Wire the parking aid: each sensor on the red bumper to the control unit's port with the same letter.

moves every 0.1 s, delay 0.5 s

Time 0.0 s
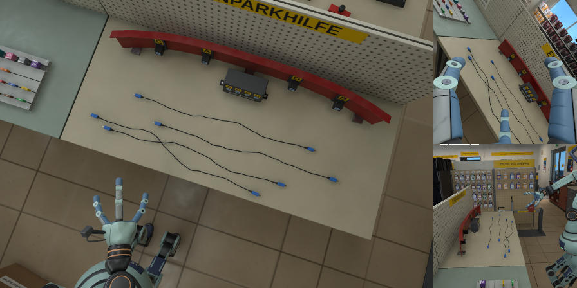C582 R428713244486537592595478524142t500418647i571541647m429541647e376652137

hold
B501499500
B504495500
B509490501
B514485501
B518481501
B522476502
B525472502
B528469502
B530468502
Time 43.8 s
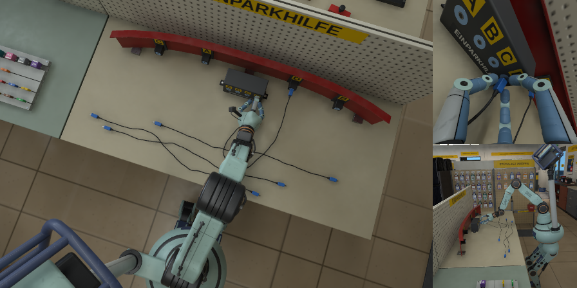C582 R538784333528545584589455494024t500478646i514508644m482511645e501679243

hold
R500500500
hold
hold
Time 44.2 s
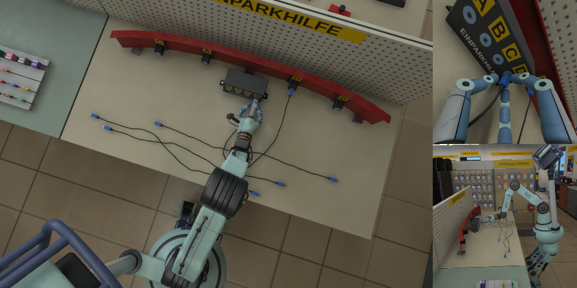C582 R537786330529534589588453490026t500479647i518511646m482511647e504684247

hold
R501501501
R502502501t500506500i497498501m504497500
hold
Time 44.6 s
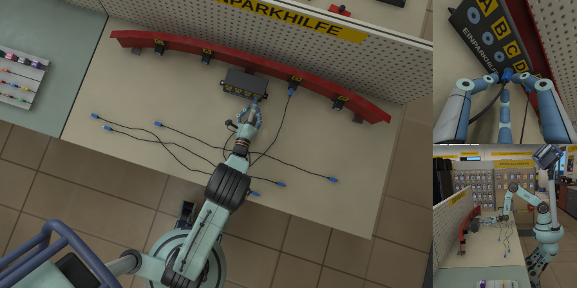C582 R536787327530523593586451484026t500479647i518511646m482511647e506688249

Rt500506500i496498500m505497500
Rt500506500i495497500m505497500
R500500501t500506500i495497500m505497500
Rt500506500i495497500m505497500
Rt500502500m505497500
R500500500t500500499i500499499m505497499
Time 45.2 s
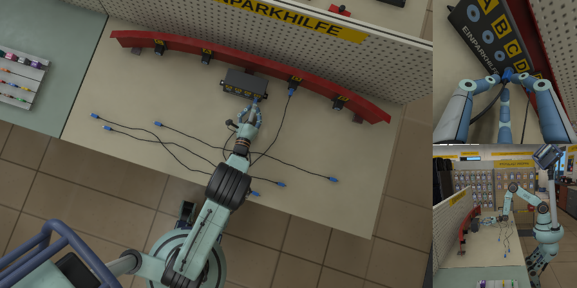C582 R536787327530523593586451484020t500483647i517510647m484509647e506689249

Rt500503498i497498498m502499498
Rt500510495i489494494m509495494
Rt500515493i483491491m514492491
Ri484490491m515492491
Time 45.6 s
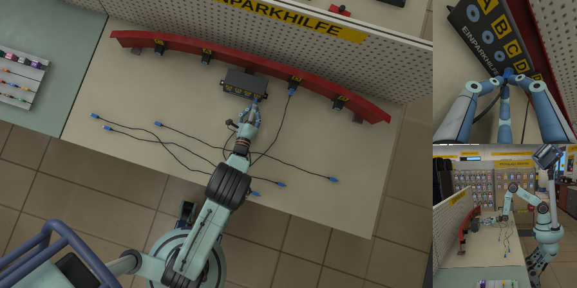C582 R536787327530523593586451484008t500489647i512507647m490506647e506689249

hold
R500500502t500513493i484490490m517490489
R500499504t500515491i482489488m519489486
R501499507t500516491i480488487m521488485
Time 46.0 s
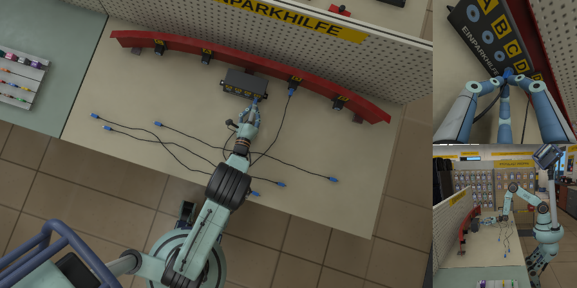C582 R536787327530522593586451484006t500490647i511507647m492505647e506689249

R502499510
R503500512t500516491
R503501514
R503501512
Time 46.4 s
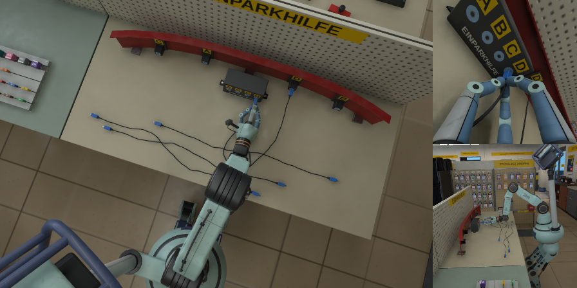C582 R536787327530522593586451484003t500492647i509506646m491505647e506689249

R503501510
R501501506
R500500501i481488487m521488485
R499500500t500510493i487491491m515491489
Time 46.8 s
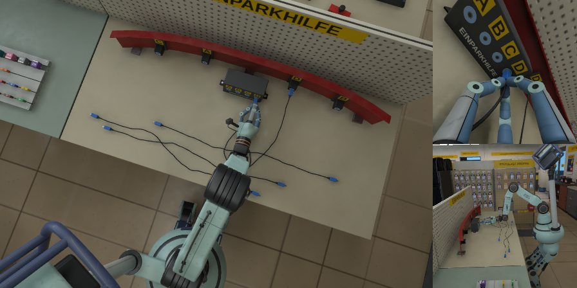C582 R537786328530522593586451484003t500492646i509506646m491505647e506689249

Rt500500498i497497497m504497496
Rt500492500i505501500m495502499
Rt500492501i506502501m494503500
Rt500493501i506503502m493504501
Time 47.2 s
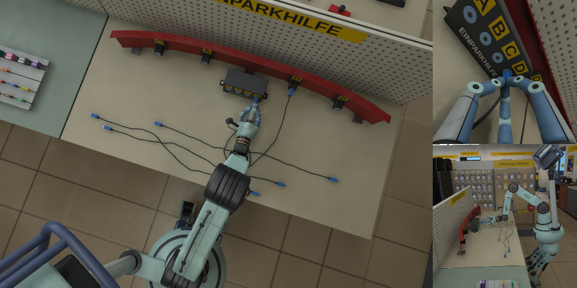C582 R537786328530522593586451484003t500492646i509506646m491505647e506689249

R501500500t500497501m497502501
hold
Rt500501500i499500500
Ri499500500
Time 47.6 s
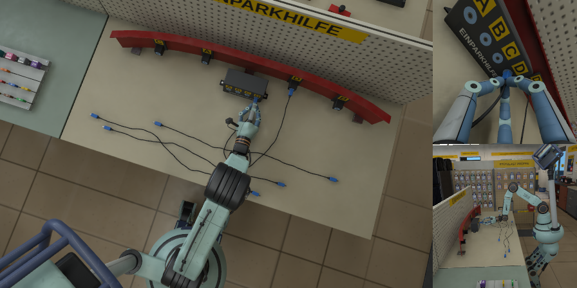C582 R536786329530522593586451484006t500489646i509506645m491505646e506689249

hold
R499499499t500495500i504502500m496502500
R495496492
R490493484500499500500t500495500i504502500m496502500
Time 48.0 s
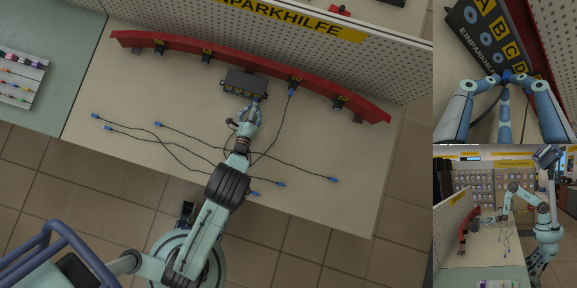C582 R537786329530523593586451484018t500483647i515509647m485509647e506689249

R483491480498495500500t500497500i503502500m497502500
R478490479496490500500
R474491482495486501500
R471493484494483501500i501500500
R470495487493482501500
R469495489493482500500
